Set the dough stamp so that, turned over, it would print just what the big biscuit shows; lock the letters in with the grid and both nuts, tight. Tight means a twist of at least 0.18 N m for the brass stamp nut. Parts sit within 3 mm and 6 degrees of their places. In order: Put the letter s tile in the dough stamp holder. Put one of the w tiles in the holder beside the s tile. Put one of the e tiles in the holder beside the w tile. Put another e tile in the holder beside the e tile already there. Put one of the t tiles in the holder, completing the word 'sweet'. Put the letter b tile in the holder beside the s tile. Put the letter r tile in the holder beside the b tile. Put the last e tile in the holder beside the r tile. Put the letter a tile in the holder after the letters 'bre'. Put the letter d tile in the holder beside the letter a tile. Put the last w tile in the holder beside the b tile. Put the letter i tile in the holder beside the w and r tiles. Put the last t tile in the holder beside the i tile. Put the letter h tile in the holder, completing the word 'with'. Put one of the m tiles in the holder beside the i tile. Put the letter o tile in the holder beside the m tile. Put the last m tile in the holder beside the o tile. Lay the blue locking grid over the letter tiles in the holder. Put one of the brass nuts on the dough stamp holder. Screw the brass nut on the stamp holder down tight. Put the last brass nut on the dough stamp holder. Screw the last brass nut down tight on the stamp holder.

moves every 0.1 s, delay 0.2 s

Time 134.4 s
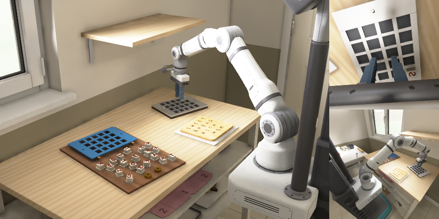C524 R519694727498600501459499591029e567598656

R486499437500512500500
R487499438499512500500
R486499438499512500500
R486499438499512500500
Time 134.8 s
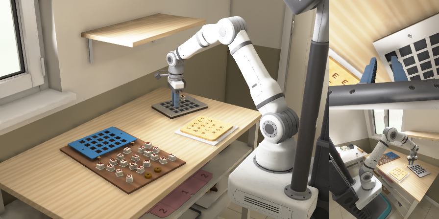C524 R513693701498600501476499597029e567587641

R486499438499512500500
R487500439499513500500
R487500439500513500500
R486500438500512500500
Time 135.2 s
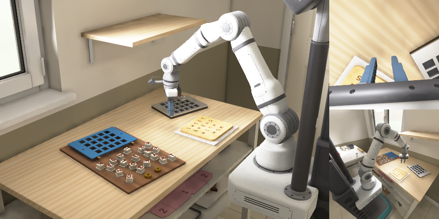C524 R507693676498600500493499600029e567580628

R486499438499512500500
R486500438499513500500
R486501438499513500500
R486503438499512500500
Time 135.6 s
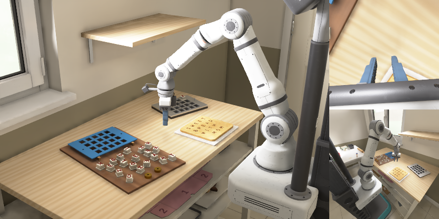C524 R501693651498600501511500599029e566577616

R486505439499512500500
R488507444499511500500
R489508452500510500500
R492509465500507500500
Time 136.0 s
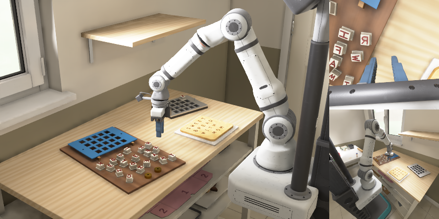C524 R496695626499600500528500596029e564576606

R495507479499504501500
R498504490499502501500
hold
hold
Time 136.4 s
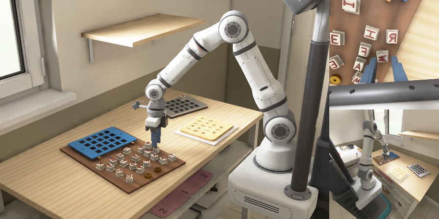C524 R493698616498600500535500594029e562577603

hold
hold
R499507500500500499500
R499514500500501499500
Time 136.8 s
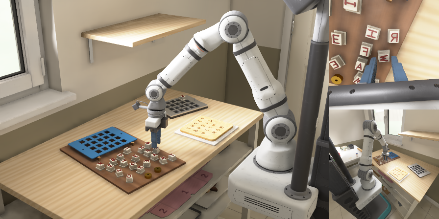C524 R493698615498600500535501594029e562577603

R499515500
R500511500
R501505500
hold
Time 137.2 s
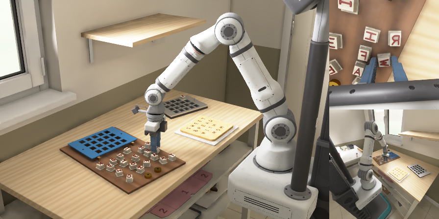C524 R493703615499600500536500593029e558579603

hold
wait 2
R500500500500500500471
hold
hold
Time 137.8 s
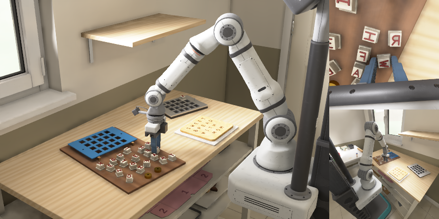C524 R493704615499600500536500593027e558579603

hold
R500497500
R500491500
R500485500
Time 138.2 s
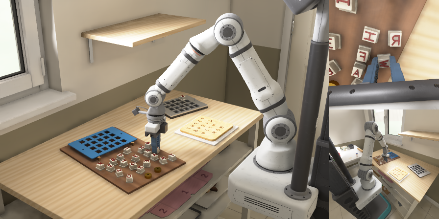C524 R493704615499600500536500593022e558579603

R500481500
R501482506500499500500
R503485516500497500500
R506489529500494500500
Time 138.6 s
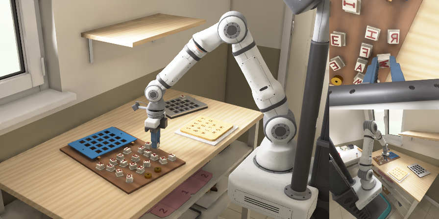C524 R493697616499600500535500594022e562577603

R508490543500491500500
R509491554500489500500
R511493561501487500500
R512496564501486499500
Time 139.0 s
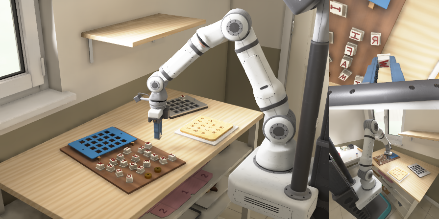C524 R496692632498600500524501597022e565576609

R512498566501486500500
R513500567500486500500
R513500566501486500500
R512500566501486500500
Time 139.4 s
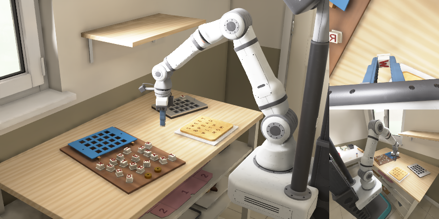C524 R501691659499600500505500600022e566578620

R512500566501487500500
R512500566500487500500
R512500566501486500500
R512500566501486500500
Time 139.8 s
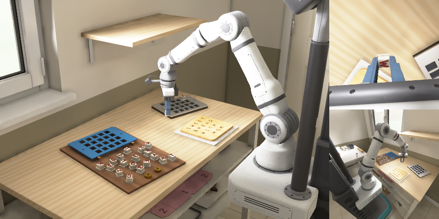C524 R507691686498600500486500599022e566583633

R512501566501486500500
R512501566500486500500
R512501566501486500500
R512502566501487500500
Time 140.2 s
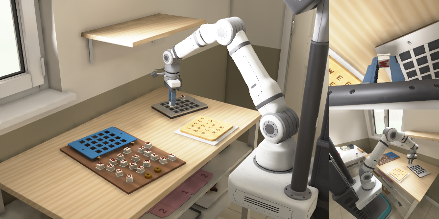C524 R512691713499600500466500594022e565592648

R512505566501487500500
R511508561501487500500
R509510551501489500500
R506509536501492500500
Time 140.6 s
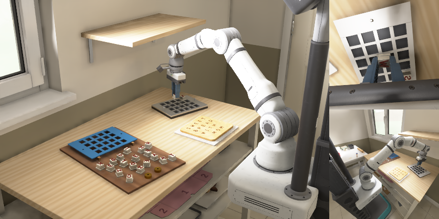C524 R517693739499600500449499586022e565608663

R504507522
R502504510500498500500
R500501503
hold
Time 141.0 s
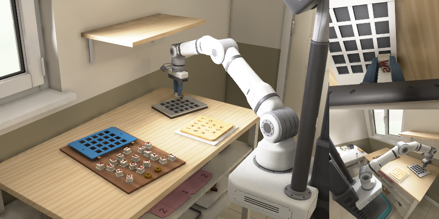C524 R519696750499600501443499582022e565618671

R500500500
hold
R500503500
R500509500
R500514499
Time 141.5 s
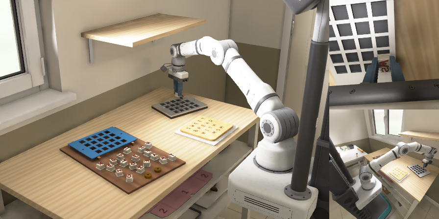C524 R519696750499600500442499582022e565618671

R500513500
R500510500
R500507500
R500505499
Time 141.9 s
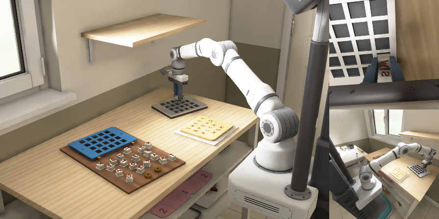C524 R519701750499600500442499582022e564620672

R500504500
hold
R500500500
hold
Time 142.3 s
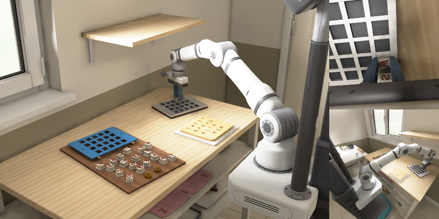C524 R519703750499600500442499582022e564620672

R500500500500500500510
R500500500500500500507
hold
hold
R500494500
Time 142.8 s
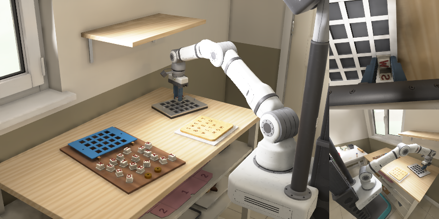C524 R519703750499600500442499582032e564620672

R500485500
R499481495
R496484485500499500500
R492489472500498500500
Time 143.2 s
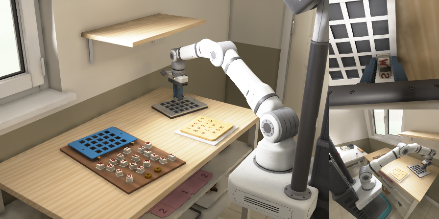C524 R519700750499600500442499582029e564618671

R488490459500497500500
R486491449500497500500
R484492442500496500500
R483495439500496500500
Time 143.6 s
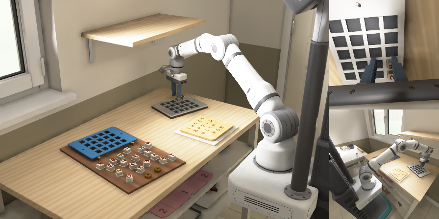C524 R515695737499600501440499580029e564606661

R482496438499496500500
R482498438499497500500
R482499439499497500500
R482499438500496500500
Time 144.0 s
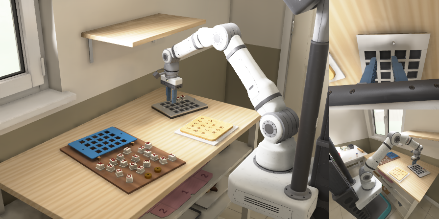C524 R508693713499600500436499577029e562593646

R482499438500496500500
R482499438500496500500
R483500439499496500500
R483500439499496500500
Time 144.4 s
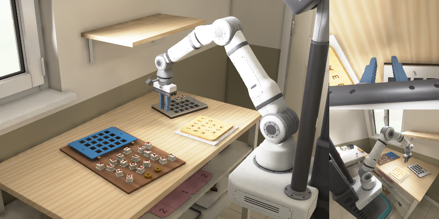C524 R500693687499600501432499573029e561586633

R482499439500496500500
R482499438500497500500
R482500438499497500500
R482500439499496500500
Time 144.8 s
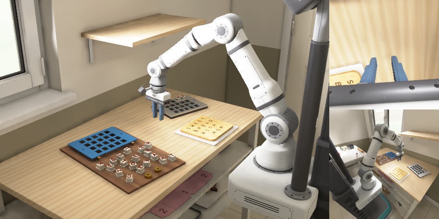C524 R493693662499600501428498569029e559582621

R482500439500496500500
R482501438500496500500
R482501438499496500500
R482503439499496500500
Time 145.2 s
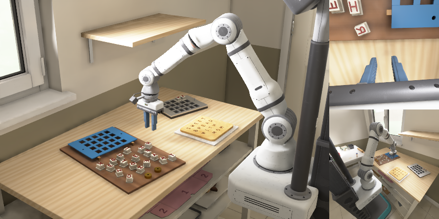C524 R485693637499600501425499566029e557581610

R482505439500496500500
R484508444500497500500
R486509453499497501500
R490508466499498501500
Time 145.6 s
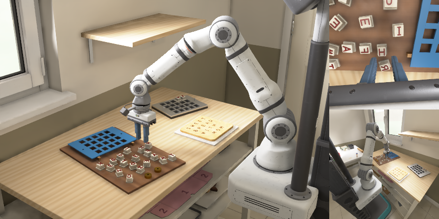C524 R478695612499600501421499561029e552582600

R494506479
R497504489
hold
hold
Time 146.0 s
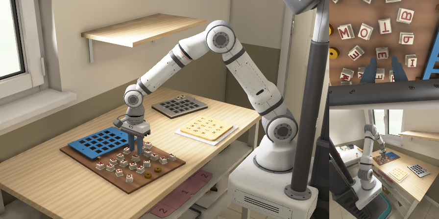C524 R474698599499600500420499560029e549584596

hold
R500507500
R500513499500499500500
R501515499
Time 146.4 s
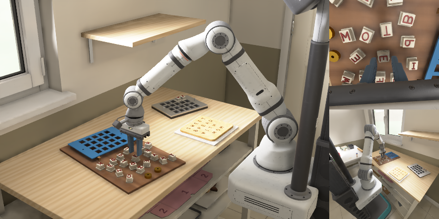C524 R474699599498600500420499560029e549584596

R501511500
hold
hold
R500500500
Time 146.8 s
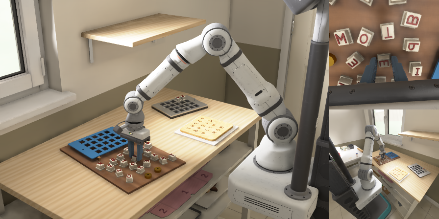C524 R474704599499600500419499559029e546586596

hold
R500500500500500499471
hold
hold
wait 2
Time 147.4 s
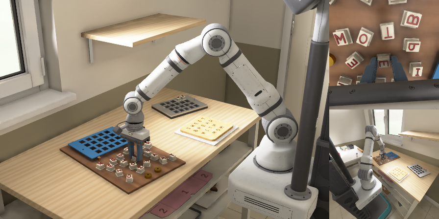C524 R474704599499600500419499559023e546586596

hold
R500499500
R500494500
R500488500
R500482500
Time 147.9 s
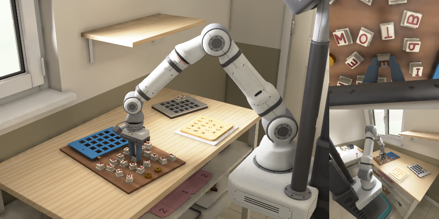C524 R474703599500600500419500559022e546586596

R500480501500501501500
R502484510500507500500
R506488522500515500500
R509490537500525500500
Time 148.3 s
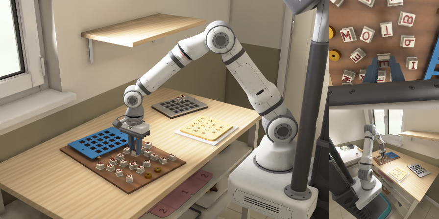C524 R474696600499600500421499562022e550583596

R513490548500533500500
R515492558500539500500
R516495563501542500500
R517497565501544500500
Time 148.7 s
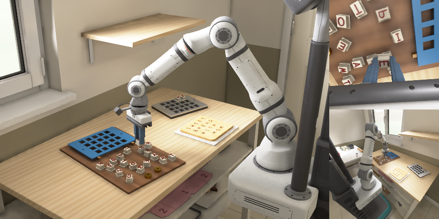C524 R479692618499600500454500589022e555581604

R517498565501544500500
R517499566501544500500
R517500565501544500500
R517500565501545500500
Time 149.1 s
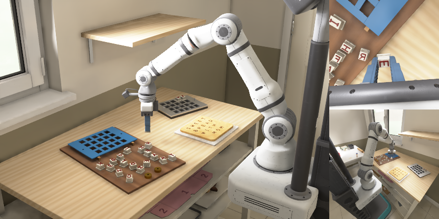C524 R486691645499600501515499599022e558581615

R517499565501545500500
R516499566501544501500
R517500565500544501500
R517500565500544500500
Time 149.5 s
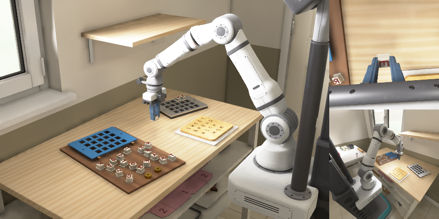C524 R493691672499600501571500571022e559584627

R517500565500544500500
R516500565501545500500
R517500565501545500500
R516501565501544500500
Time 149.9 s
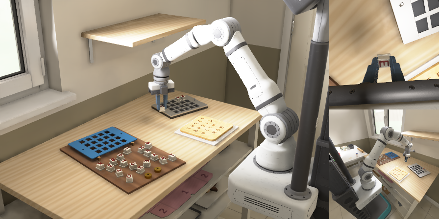C524 R500691698499600501599500516022e560591640

R516502565500544501500
R517504565500544501500
R517506563500544500500
R514509555501538500500
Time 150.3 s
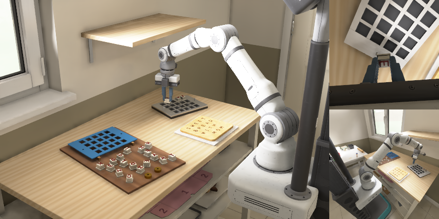C524 R507692725499600500589501455022e561602655

R511510544501530500500
R507508528501520500500
R504505516500511500500
R501502507
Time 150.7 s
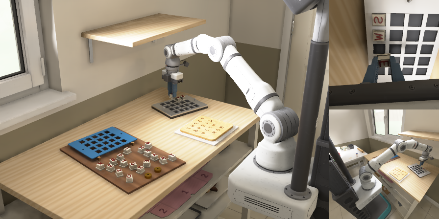C524 R512696743499600500561500421022e561615667

R500500502500501501500
hold
hold
hold
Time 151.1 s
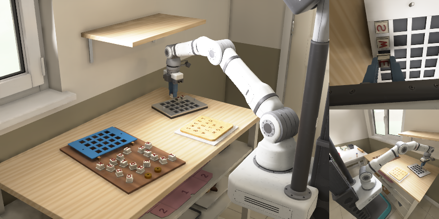C524 R513696745499600500558501418022e562617668

R500500500
R500503500
R500510500
R499514499
R499514499
R500510500
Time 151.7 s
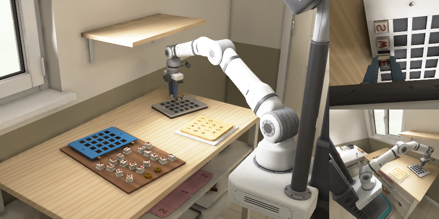C524 R513699745499600500558501418022e561618669

R501508500
R501505500
hold
hold
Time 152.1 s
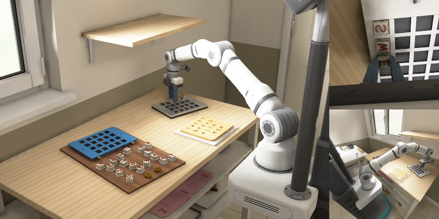C524 R513703745499600500558501418022e561619669

R500500500500500500510
R500500500500500500507
hold
R500500500
R500498500
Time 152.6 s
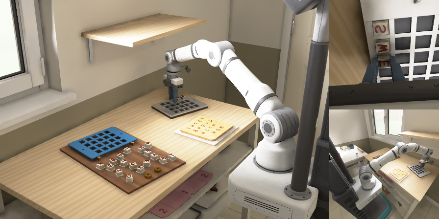C524 R512703745499600500558501418029e561619669

R500490500
R500482498
R499482490500499500500
R497487478500497500500
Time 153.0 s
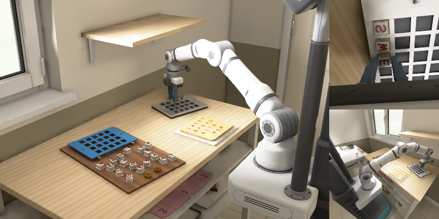C524 R512700745499600500558501418029e561618669

R493490464500494500500
R492489453500492500500
R491491444500491500500
R490494439500490500500
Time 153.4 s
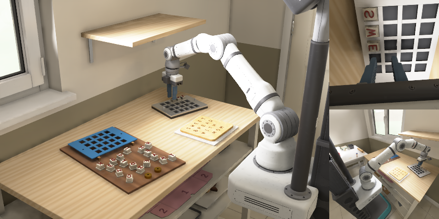C524 R510695732499600500564501423029e561606660

R489496436500489500500
R489497435499489500500
R490498436499490500500
R490499436499490500500
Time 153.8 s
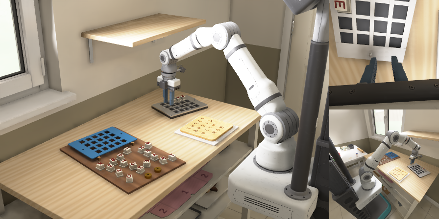C524 R505693706498600501574502433029e562592645

R490499436500489500500
R489499436500489500500
R489500436500490500500
R489500436499490500500
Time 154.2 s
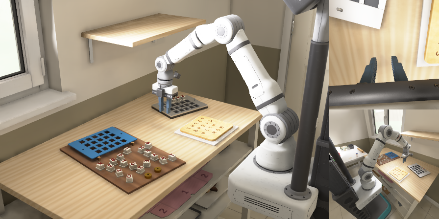C524 R501693680498600501584502445029e562584631

R490500436499490500500
R490499436499489500500
R489499437500489500500
R489500437500490500500
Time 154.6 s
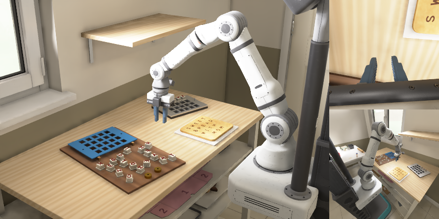C524 R496693654498600500591501458029e563579618

R489500436500490500500
R489500436499490500500
R489501436499489500500
R489502437499489500500
